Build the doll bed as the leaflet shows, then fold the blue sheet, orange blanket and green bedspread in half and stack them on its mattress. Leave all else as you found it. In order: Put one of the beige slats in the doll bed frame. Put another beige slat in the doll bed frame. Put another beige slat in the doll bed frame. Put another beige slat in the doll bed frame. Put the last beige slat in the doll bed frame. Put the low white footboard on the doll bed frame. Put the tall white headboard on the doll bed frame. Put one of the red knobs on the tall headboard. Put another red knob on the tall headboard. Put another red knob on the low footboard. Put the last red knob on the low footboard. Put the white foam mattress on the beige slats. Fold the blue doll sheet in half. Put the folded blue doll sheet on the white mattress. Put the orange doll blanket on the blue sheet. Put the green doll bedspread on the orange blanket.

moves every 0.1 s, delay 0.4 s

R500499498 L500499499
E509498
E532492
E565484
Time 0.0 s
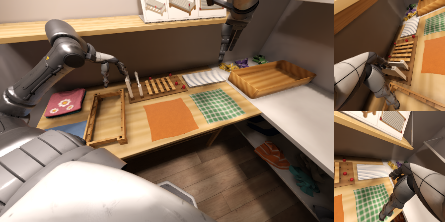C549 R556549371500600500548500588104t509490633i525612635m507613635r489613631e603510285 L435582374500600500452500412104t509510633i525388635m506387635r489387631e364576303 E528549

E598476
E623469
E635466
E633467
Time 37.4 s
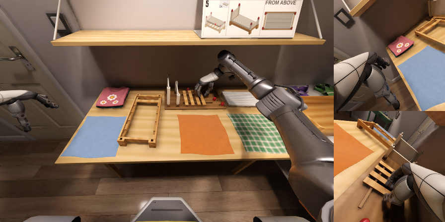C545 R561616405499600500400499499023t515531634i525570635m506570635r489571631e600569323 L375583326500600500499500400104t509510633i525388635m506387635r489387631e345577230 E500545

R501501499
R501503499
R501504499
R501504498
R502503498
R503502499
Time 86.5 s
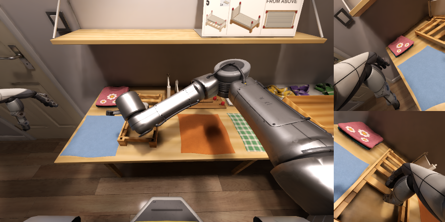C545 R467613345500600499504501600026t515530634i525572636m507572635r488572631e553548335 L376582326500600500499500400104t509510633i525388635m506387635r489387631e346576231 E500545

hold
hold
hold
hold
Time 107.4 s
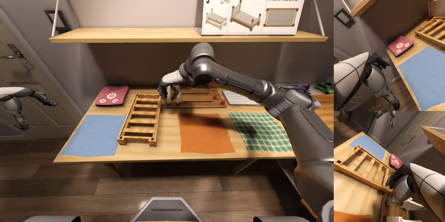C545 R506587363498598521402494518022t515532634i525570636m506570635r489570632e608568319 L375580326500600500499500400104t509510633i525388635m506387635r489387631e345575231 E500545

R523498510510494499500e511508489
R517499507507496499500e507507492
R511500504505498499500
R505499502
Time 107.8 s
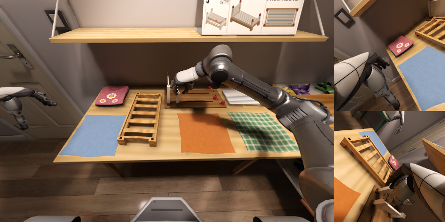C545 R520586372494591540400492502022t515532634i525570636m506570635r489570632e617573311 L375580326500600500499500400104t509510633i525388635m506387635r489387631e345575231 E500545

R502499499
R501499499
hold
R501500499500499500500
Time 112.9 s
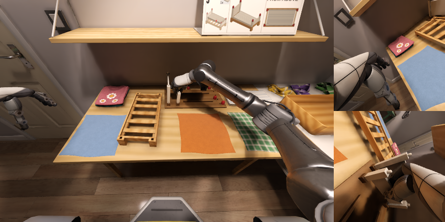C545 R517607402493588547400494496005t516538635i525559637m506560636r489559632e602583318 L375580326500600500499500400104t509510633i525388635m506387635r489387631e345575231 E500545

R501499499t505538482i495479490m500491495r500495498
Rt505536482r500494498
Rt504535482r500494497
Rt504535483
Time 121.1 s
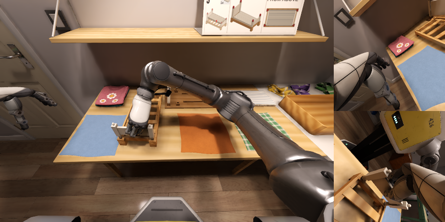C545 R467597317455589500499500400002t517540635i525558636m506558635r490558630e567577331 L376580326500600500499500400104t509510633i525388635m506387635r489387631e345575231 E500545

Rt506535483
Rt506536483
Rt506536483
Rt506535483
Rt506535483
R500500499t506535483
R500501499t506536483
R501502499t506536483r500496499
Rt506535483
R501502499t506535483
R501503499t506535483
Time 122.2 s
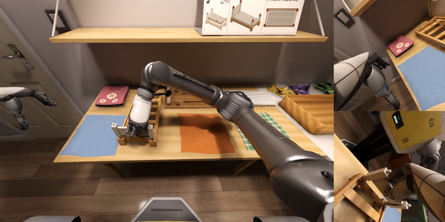C545 R467597317455589500499499400002t517540634i525558636m506558635r490558630e567578331 L376580326500600500499500400104t509510633i525388635m506387635r489387631e345575231 E500545

R501504499t506535483r500495498
R501504499t506535483
R501504499t506535483
R501504499t506536483
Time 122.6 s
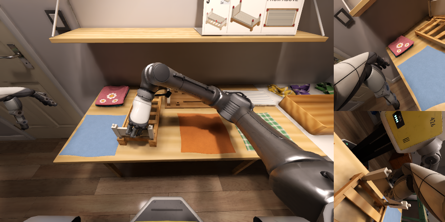C545 R467598317455589500498499400002t517540634i525558636m506558635r490558631e567579331 L376580326500600500499500400104t509510633i525388635m506387635r489387631e345575231 E500545

R501504499t506536483
R501504499t506535483
R501504499t506535483
R501503499t506535483
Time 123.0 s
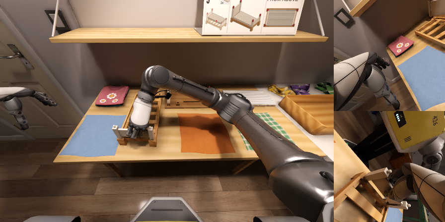C545 R467600317455589500498500400002t517540634i525558636m506558635r490558631e568580330 L376580326500600500499500400104t509510633i525388635m506387635r489387631e345575231 E500545

R501502499t506535483
Rt506536483
Rt506536482
Rt506536482
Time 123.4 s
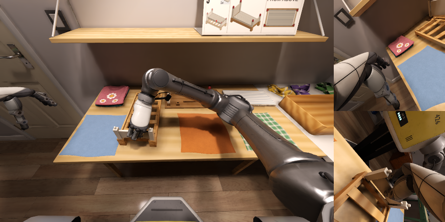C545 R467603317455589500498499400002t517540635i525558636m506558635r490558631e568581330 L376580326500600500499500400104t509510633i525388635m506387635r489387631e345575231 E500545

Rt506536482
R501502499t506536482
R501504499t506536483
R501505499t506536483
R501506499t506536483
Rt506536483
Rt505536482i496479490m500491495r499497499
R501507500t505536482
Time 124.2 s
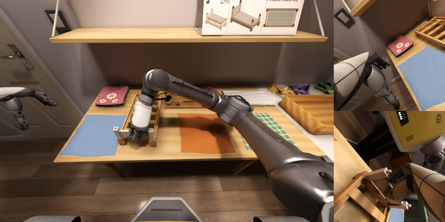C545 R467603317455589500498500400002t517540635i525558636m506558635r490558631e568582330 L376580327500600500499500400104t509510633i525388635m506387635r489387631e345575231 E500545

Rt505536483i496479490
R501506499t504536483
Rt504536483
Rt505536483
Rt505536483
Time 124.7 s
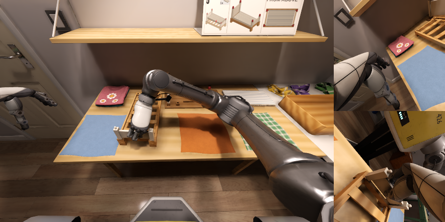C545 R467603317455589500499500400002t517540634i523558636m507558634r489558631e568582330 L376580327500600500499500400104t509510633i525388635m506387635r489387631e345575232 E500545

Rt505536482
Rt505536482
R501507499t505536483
Rt505536483
Rt505536483m499492496
Rt505536482
Rt505536482
Rt505536483
Rt505536483
R501506500t505536483
R501505500t505536483
R501504499t505536483
R501503499t505536483
Rt505536483
R501502499t505536483
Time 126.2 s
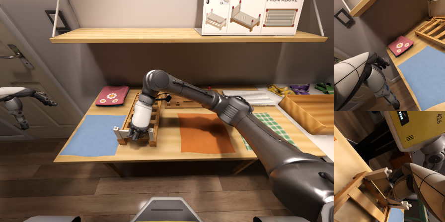C545 R467603317455589500498500400002t517540634i526558636m507558634r489558631e568582330 L376580327500600500499500400104t509510633i525388635m506387635r489387631e345575232 E500545

R501501499t505536483
Rt505536483
Rt505536483
Rt505536483
Rt505536483
Rt505536483
R501500499t505536483
R501499499t505536483
R501498500t505536483
R501497499t505536483r500496498
R501497499t505536483
Rt505536483
Rt505536483
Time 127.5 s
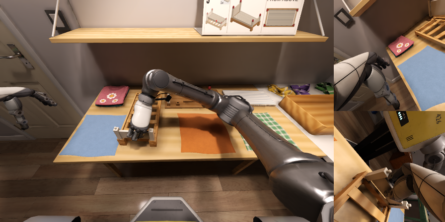C545 R467603317455589500498499400002t517540634i526558636m507558635r489558631e568581330 L376580326500600500499500400104t509510633i525388635m506387635r489387631e345575231 E500545

Rt505536483
Rt505536483
Rt505536483
Rt506541478i494476488m499489494r500495498
R501501499t506542477i493475487
R501503499t506542477
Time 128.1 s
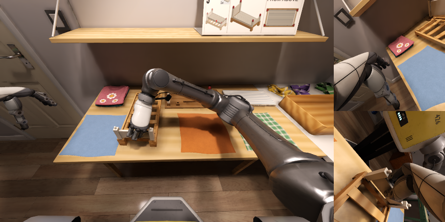C545 R467602317455589500498499400002t517540634i526558636m507558635r488558631e568581330 L376580326500600500499500400104t509510633i525388635m506387635r489387631e345575231 E500545

R501503499t506542477
R501503499t506542477
R500504499t506542477
R500506499t506542477
R501507499t506542477
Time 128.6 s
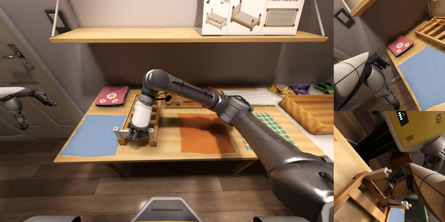C545 R467603317455589500498500400002t517540634i526558636m507558634r488558631e568582330 L376580326500600500499500400104t509510633i525388635m506387635r489387631e345575231 E500545

R501509499t506542477
R500510499t506542477
R500511499t506542477
R500513499t506542477
Rt506543477
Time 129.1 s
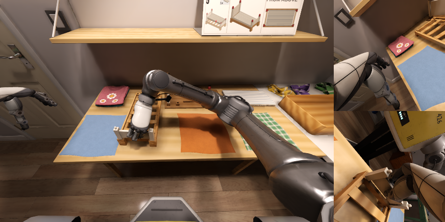C545 R467603318454589501498500400001t517540634i526558636m507558634r488558631e568582330 L376581327500600500499500400104t509510633i525388635m506387635r489387631e345575232 E500545

Rt506543476
Rt506543476
Rt506543476
Rt506543476
Rt506543476
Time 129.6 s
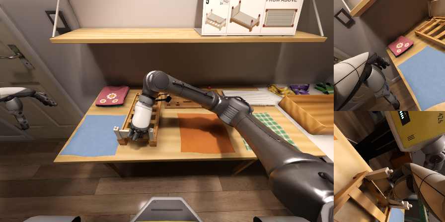C545 R467604318454589501498500400001t517540634i525557636m507557634r488557630e568582330 L376580327500600500499500400104t509510633i525388635m506387635r489387631e345575232 E500545

Rt506543476
Rt506543476
Rt506543476
R500510499t506543476
R500508499t506543476
R500506499t506543476
R500504499t506543476
R500502499t506543476
R501500499t506543476
R501499499t506543477
R501497499t506543477
R501496499t506543477
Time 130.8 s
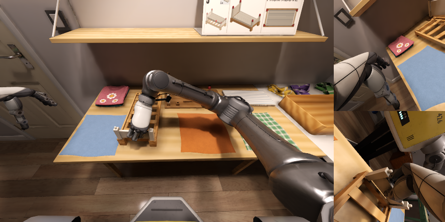C545 R467603317455589500498500400002t517540634i526557636m507558634r488557631e568582330 L376580327500600500499500400104t509510633i525388635m506387635r489387631e345575232 E500545

Rt506543477
Rt506543477
Rt506543477
Rt506543477
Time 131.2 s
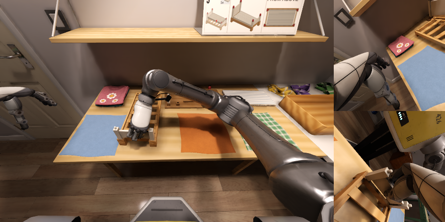C545 R467603317455589500498499400002t517540634i526557636m507558634r488558631e568581330 L376580326500600500499500400104t509510633i525388635m506387635r489387631e345575231 E500545

Rt506543477
Rt506543477
R501500499t506543477
R501501499t506543477
R501502499t506543477
R501502499t506543477
Rt506543477
Rt506543477
Rt506543477
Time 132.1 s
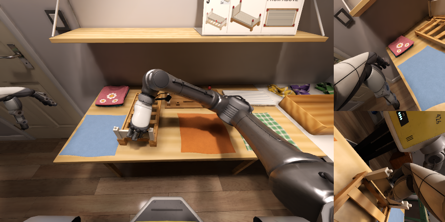C545 R467603317455589500498499400002t517540634i526557636m507558634r488558631e568582330 L376580326500600500499500400104t509510633i525388635m506387635r489387631e345575231 E500545

Rt506543477
Rt504532486i496483492m499492496r500496499
Rt501510497i499495498m500498499r500499500
Rt500499500i499500500m500501500r500501500
Ri499501500
Ri499501500m500501500r500501500
R500500499t500500499m500501500r500502500
Rt500498500i500503500m500504500r500504500
Rt499495499i500510499m500508500r500507500
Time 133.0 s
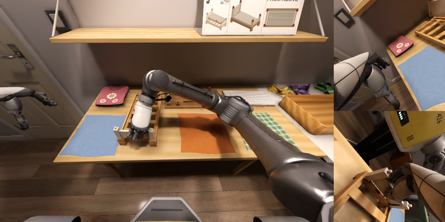C545 R467603317455589500498500400005t516538635i526559636m507559634r488558631e568582330 L376580326500600500499500400104t509510633i525388635m506387635r489387631e345575231 E500545

Rt499491500i500512499m500511501r500510500
Rt499491500i499512500m500512501r500511500
Rt499491500i499510500m500512501r501512500
Rt499493500i500507500m500509500r501510500
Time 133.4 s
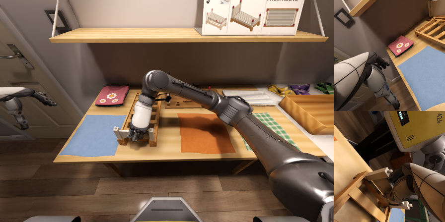C545 R467604317455589500498500400009t516536634i526561636m507561634r488561631e568582329 L376580326500600500499500400104t509510633i525388635m506387635r489387631e345575231 E500545

Rm500504500
Ri500502500
hold
hold
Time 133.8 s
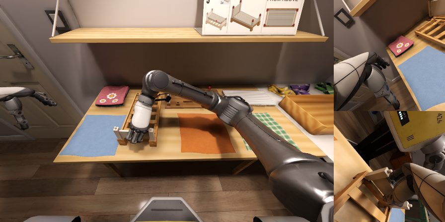C545 R467604317455589500498500400034t515526634i525575636m507576635r489575631e568582329 L376580326500600500499500400104t509510633i525388635m506387635r489387631e345575231 E500545

R501498499i500501500m500501500
R502494499
R503489499t500499500i500501500r500501500
R504483499i500501500m500501500
R506478499t500498500i500502500m500502500r500502500
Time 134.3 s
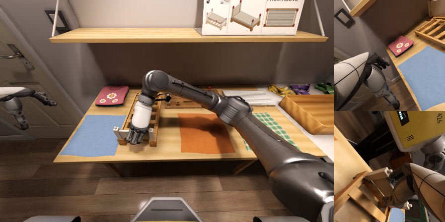C545 R467603317455589500498499400040t514522634i525578635m507579635r489579631e568582329 L376580326500600500499500400104t509510633i525388635m506387635r489387631e345575231 E500545

R508475500
R510475501500502500500
R516479503500505501500t500499500r500501500
R524483505500509501500t500499500i500501500m500501500
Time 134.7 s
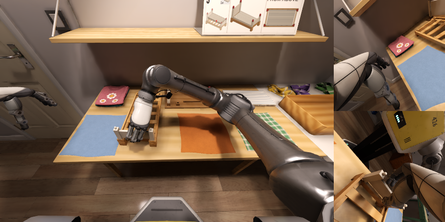C545 R468597317455589500498500400042t514522634i525580635m507580635r489580631e569578331 L376580326500600500499500400104t509510633i525388635m506387635r489387631e345575231 E500545

R531486507500512502500
R535489509501514502500t500499500i500501500r500501500
R537490510501515502500e545497487
R537490510501515502500t500499500i500501500m500501500r500501500e546497484
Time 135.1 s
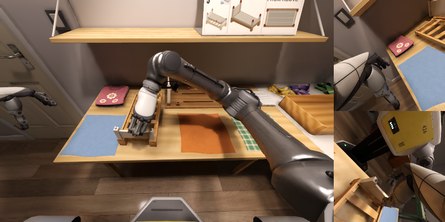C545 R475587319455589504491500400045t514520634i525581635m507581635r489582631e576574331 L376580326500600500499500400104t509510633i525388635m506387635r489387631e345575231 E500545

R537490510501515502500e545499481
R538491510501515502500t500499500i500501500r500501500e542498479
R537491510501515502500e542498477
R537491510501515503500t500499500i500501500m500501500r500501500
